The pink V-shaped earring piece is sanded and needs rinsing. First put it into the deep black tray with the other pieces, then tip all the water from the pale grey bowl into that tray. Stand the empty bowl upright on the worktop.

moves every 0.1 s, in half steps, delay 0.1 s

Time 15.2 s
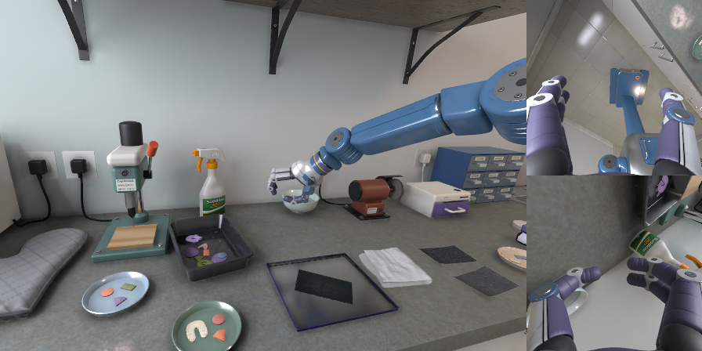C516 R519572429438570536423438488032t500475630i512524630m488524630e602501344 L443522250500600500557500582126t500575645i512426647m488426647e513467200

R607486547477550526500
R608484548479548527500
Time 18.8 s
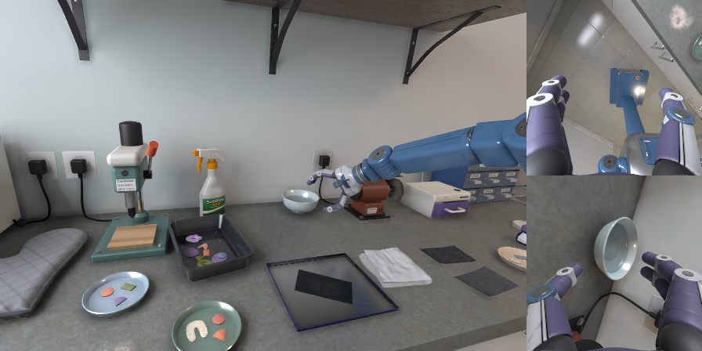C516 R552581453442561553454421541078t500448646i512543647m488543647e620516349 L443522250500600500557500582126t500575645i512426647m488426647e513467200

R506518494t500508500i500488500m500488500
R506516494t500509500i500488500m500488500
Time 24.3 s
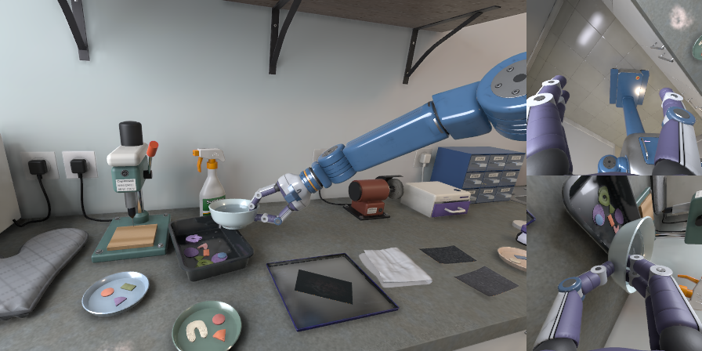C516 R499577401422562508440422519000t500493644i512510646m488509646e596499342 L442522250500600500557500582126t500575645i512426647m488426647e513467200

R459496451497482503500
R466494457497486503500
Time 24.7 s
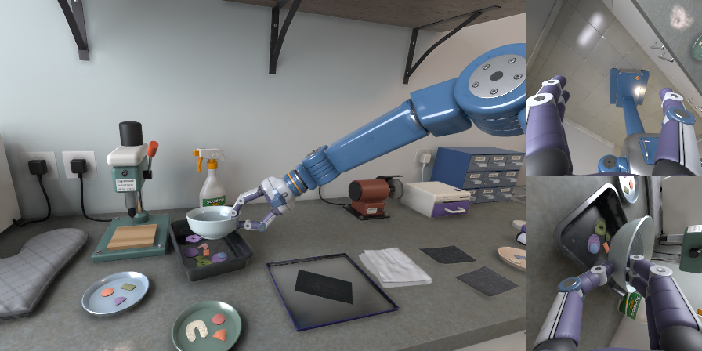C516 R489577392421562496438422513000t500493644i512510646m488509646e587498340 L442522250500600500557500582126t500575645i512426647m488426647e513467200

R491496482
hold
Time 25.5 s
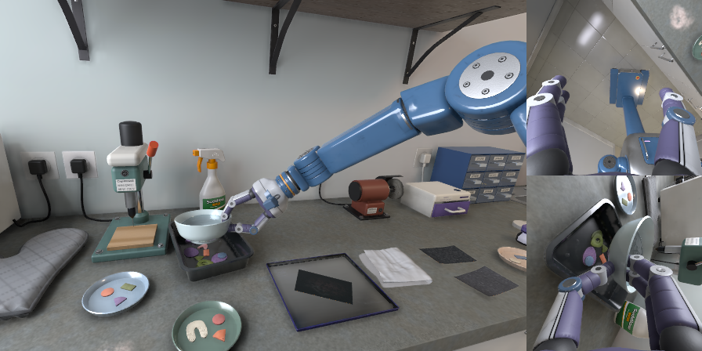C516 R486577389421561494438422512000t500493644i512511646m488510646e585498339 L442522250500600500557500582126t500575645i512426647m488426647e513467200

R506502496482506505500
R506504496477506505500
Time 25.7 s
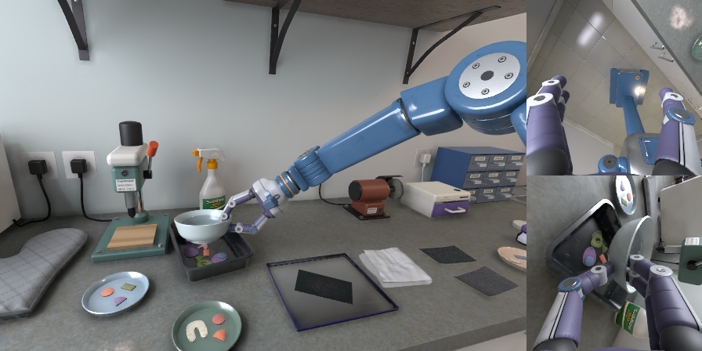C516 R486577389421561492439422516000t500493644i512511646m488510646e584499340 L442522250500600500557500582126t500575645i512426647m488426647e513467200

R506504496478506503500
R504502495478506503500
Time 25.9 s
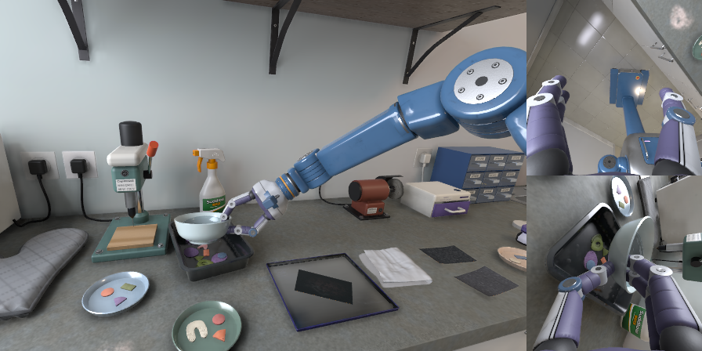C516 R486578388420559489440423524000t500493644i512511646m488510646e584501341 L442522250500600500557500582126t500575645i512426647m488426647e513467200

R504502495480508502500
R504500495482508503500
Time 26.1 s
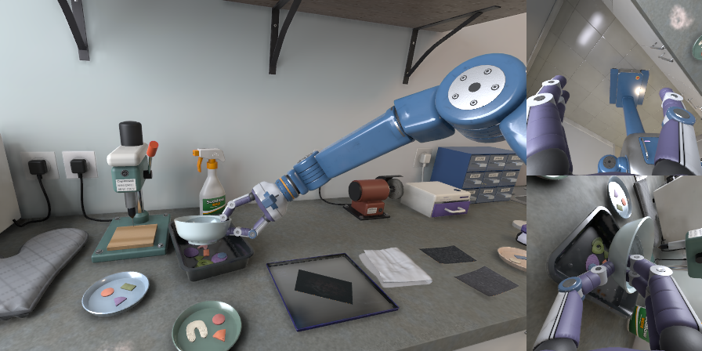C516 R485579388419557486441425531000t500493644i512511646m488510646e583502341 L442522250500600500557500582126t500575645i512426647m488426647e513467200

R503500497482506503500
R503500497480506504500
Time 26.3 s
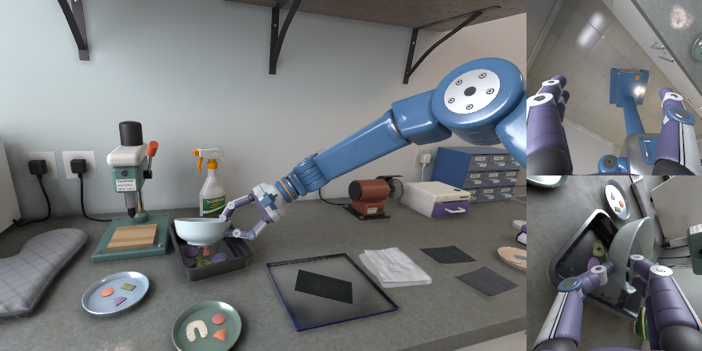C516 R485579388419556484442427537000t500493644i512511646m488510646e582504342 L442522250500600500557500582126t500575645i512426647m488426647e513467200

R501500496480506504500
R501500496482508505500
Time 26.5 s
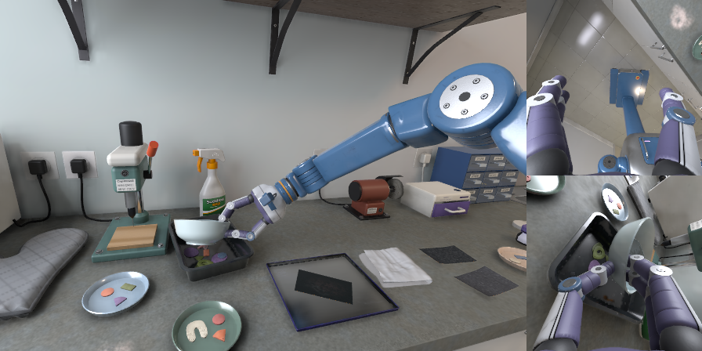C516 R485580387418555482443429542000t500493644i512511646m488509646e581504342 L442522250500600500557500582126t500575645i512426647m488426647e513467200

R502498494482508505500
R501496496482506505500
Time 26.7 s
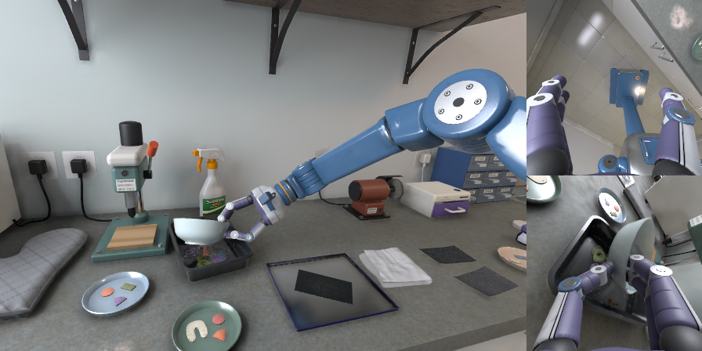C516 R484580387417552480445432550000t500493644i512511646m488509646e580506343 L442522250500600500557500582126t500575645i512426647m488426647e513467200

R501496496482506505500
R501498496482506505500
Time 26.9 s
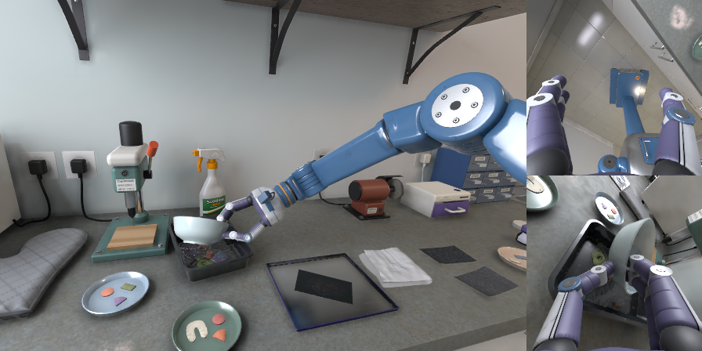C516 R483580387416550478447436555000t500493644i512511646m488509646e579508343 L443522250500600500557500582126t500575645i512426647m488426647e513467200

R501496496482508505500
R501494498482508505500
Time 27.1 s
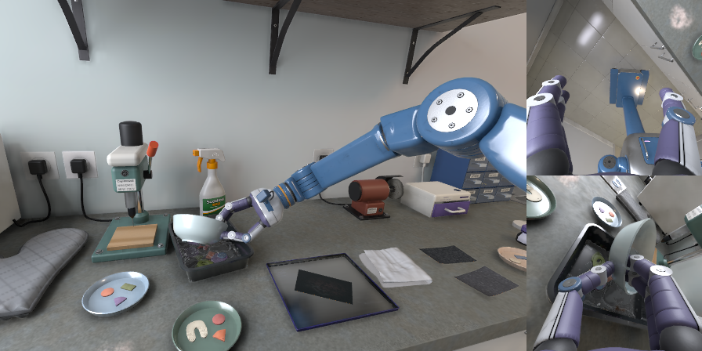C516 R483580387415547476449439560000t500493644i512511646m488509646e579509343 L442522250500600500557500582126t500575645i512426647m488426647e513467200

R501494496481506506500
R503496497481506506500
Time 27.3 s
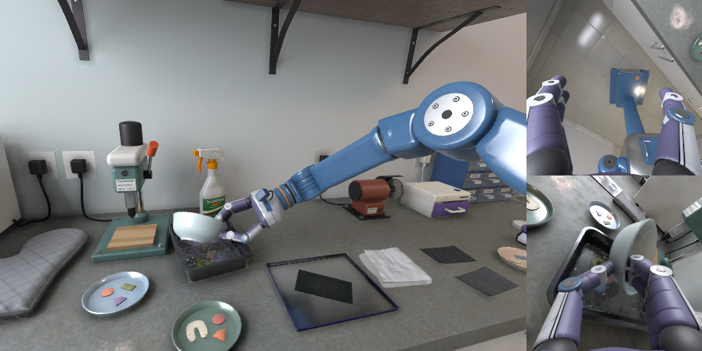C516 R482580387414544475451443566000t500493644i512511646m488509645e578510344 L442522250500600500557500582126t500575645i512426647m488426647e513467200

R503496497479506506500
R503494499480508504500
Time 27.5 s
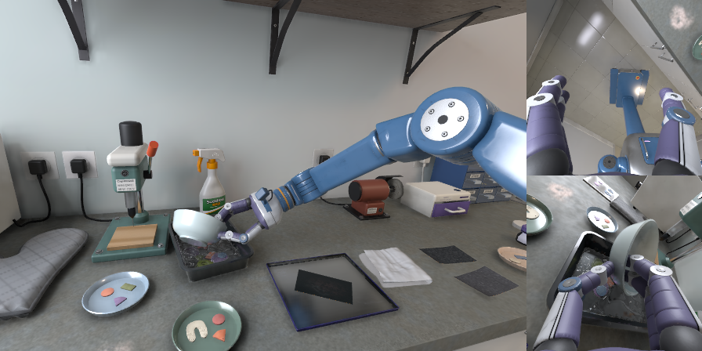C516 R481580386413541473454447571000t500493644i512511646m488508645e578512344 L442522250500600500557500582126t500575645i512426647m488426647e513467200

R503494499479508506500
R504492499481508506500
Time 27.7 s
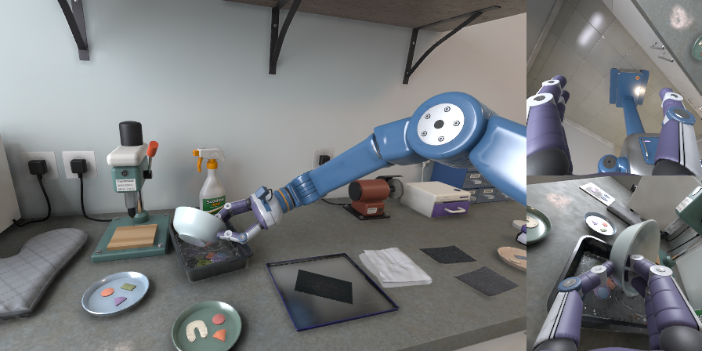C516 R481580386412538472455451575000t500493644i512511646m488508645e577513344 L442522250500600500557500582126t500575645i512426647m488426647e513467200

R506494500481508506500
R506496500479508508500
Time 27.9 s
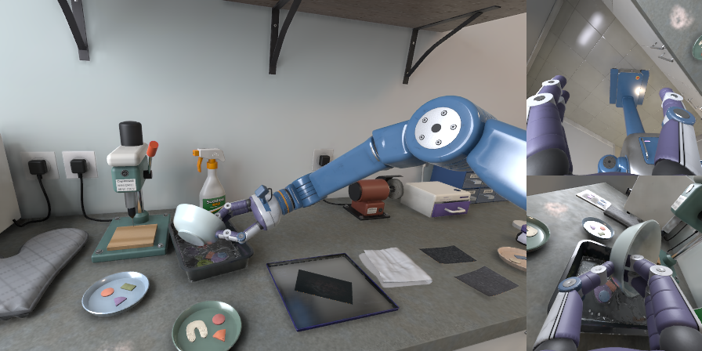C516 R481579386410534472459457580000t500493644i512511646m488508645e577514345 L442522250500600500557500582126t500575645i512426647m488426647e513467200

R504494499476508509500
R506492500472510510500
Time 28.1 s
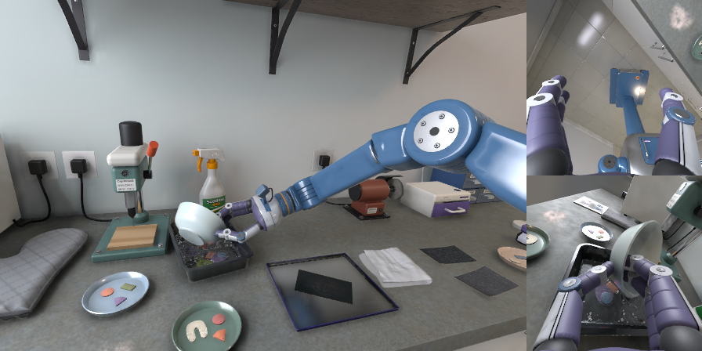C516 R481579387409529472462462584000t500493644i512511646m488508645e577516345 L443522250500600500557500582126t500575645i512426647m488426647e513467200

R506492500472510510500
R508490501469510511500i500476487m500481490
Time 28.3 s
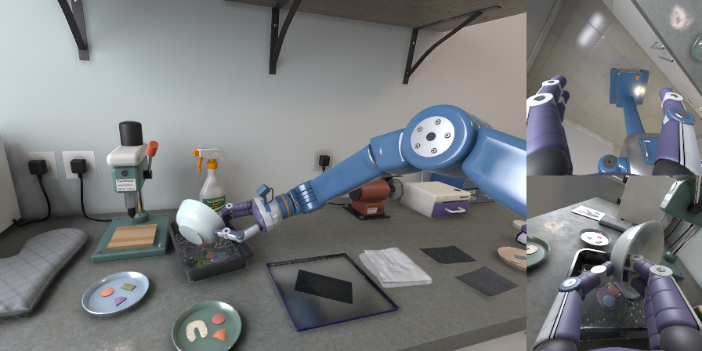C516 R480578387407523472466470589000t500493644i512511646m488508645e577518346 L442522250500600500557500582126t500575645i512426647m488426647e513467200

R508490502468510513500
R510488503468512513500
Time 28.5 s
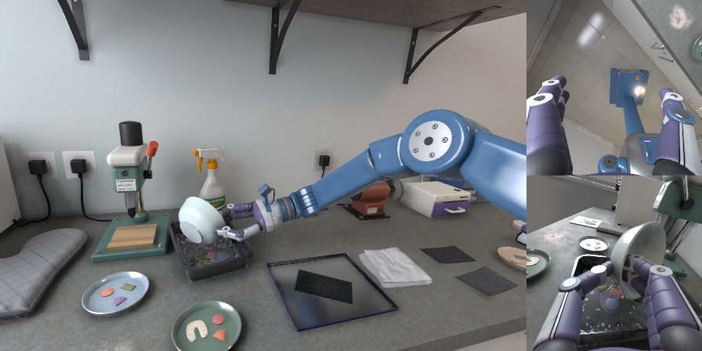C516 R480577387405516473469479593000t500493644i512511646m488507644e576520346 L442522250500600500557500582126t500575645i512426647m488426647e513467200

R510488503470512513500
R511488506470510513500t500529481i500477488m500483492
